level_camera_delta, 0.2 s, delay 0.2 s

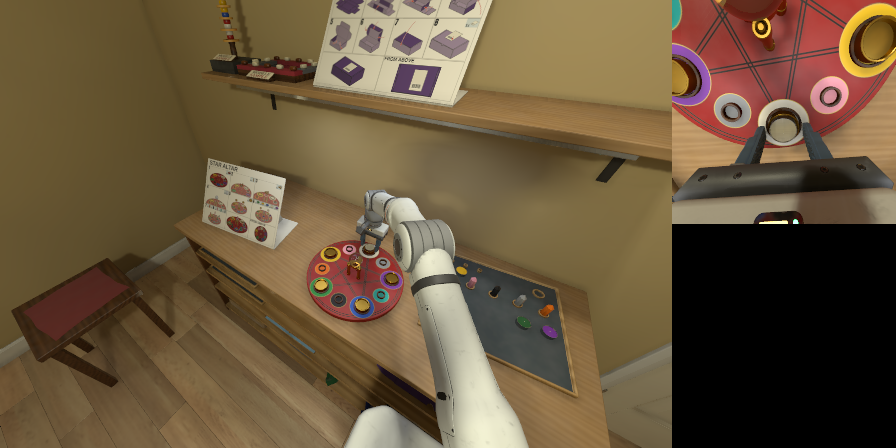R 136 694 672, 0 100 1, -84 -1 55, 52. Base. Camera 743, 0 65 76, 100 0 0

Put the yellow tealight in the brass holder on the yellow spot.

R532467490 B500500500
